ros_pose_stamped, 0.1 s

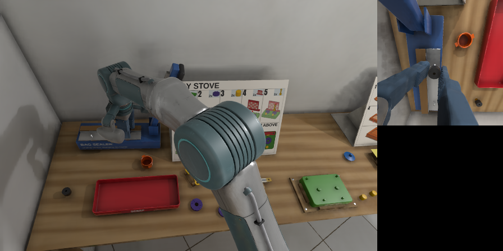R 680 -13 102, 2 1 -100, -63 77 -1, 24. Base. Camera 219 172 752, 43 -46 -78, -65 -76 9
pose: {position: {x: 0.6803, y: -0.0126, z: 0.1024}, orientation: {x: -0.337, y: 0.941, z: 0.001, w: 0.013}}
gripper: {position: 0.0243}
base: {forward: 0.0000, left: 0.0000, turn_left: 0.000}

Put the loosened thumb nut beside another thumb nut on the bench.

pose: {position: {x: 0.6702, y: 0.0156, z: 0.1167}, orientation: {x: -0.348, y: 0.935, z: -0.017, w: 0.074}}
gripper: {position: 0.0162}
base: {forward: 0.0000, left: 0.0001, turn_left: 0.000}
